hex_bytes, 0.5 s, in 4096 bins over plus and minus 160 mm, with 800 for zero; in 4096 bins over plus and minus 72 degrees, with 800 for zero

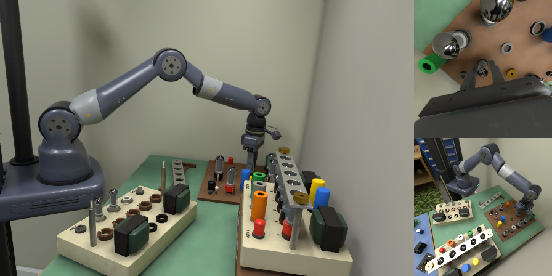R 193 411 1055, 0 100 0, -43 0 -90, 33. Base. Camera 1255, 2 29 96, 100 -7 0

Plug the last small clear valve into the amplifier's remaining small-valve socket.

7FC7FD809800800800FFD800800800
